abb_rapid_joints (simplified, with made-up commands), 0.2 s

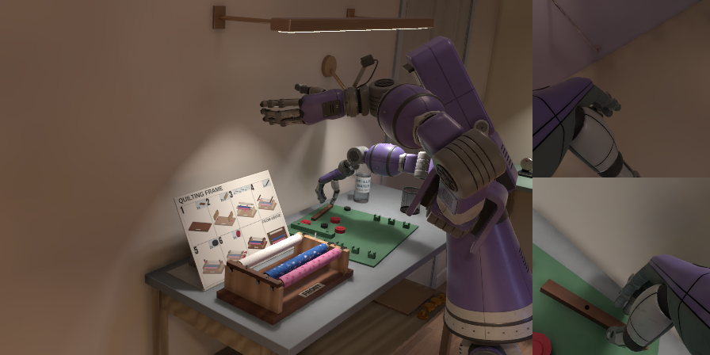R joints 70 59 -52 51 79 -50 -12, 566 -529 59, 0 0 -100, 100 -5 0, 24, tips 15 28 124, 21 67 125, 4 67 125, -12 68 122. L joints 34 123 24 132 -112 69 0, 407 301 589, 96 -27 0, -26 -93 28, 96, tips 15 12 123, 21 -106 124, 4 -106 125, -13 -107 122. Torso joints 513. Base. Camera -107 1465 805, 40 -86 -30, -90 -44 4
T_ROB_R: MoveAbsJ [70.2,59.0,-51.5,51.4,79.0,-50.3,-12.5], v10, fine, tool0;
T_ROB_R: g_MoveTo 24.3;
T_ROB_R: Set_thumb [15.0,27.5,124.1];
T_ROB_R: Set_index [21.0,66.6,125.1];
T_ROB_R: Set_middle [4.3,66.9,125.2];
T_ROB_R: Set_ring [-12.3,67.7,121.8];
T_ROB_L: MoveAbsJ [34.5,123.2,23.8,131.9,-111.5,69.3,0.4], v10, fine, tool0;
T_ROB_L: g_MoveTo 96.0;
T_ROB_L: Set_thumb [15.0,12.0,123.1];
T_ROB_L: Set_index [21.1,-105.6,124.2];
T_ROB_L: Set_middle [4.0,-106.2,125.3];
T_ROB_L: Set_ring [-12.6,-106.9,121.5];
Set_torso [513.3];
Set_base [0.0,0.0,0.0];

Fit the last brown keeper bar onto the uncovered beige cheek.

T_ROB_R: MoveAbsJ [71.4,57.3,-51.8,50.5,77.9,-50.8,-12.2], v80, fine, tool0;
T_ROB_R: g_MoveTo 24.4;
T_ROB_R: Set_thumb [15.1,27.2,124.2];
T_ROB_R: Set_index [21.0,66.7,125.1];
T_ROB_R: Set_middle [4.3,67.0,125.2];
Set_base [0.0,0.2,0.0];
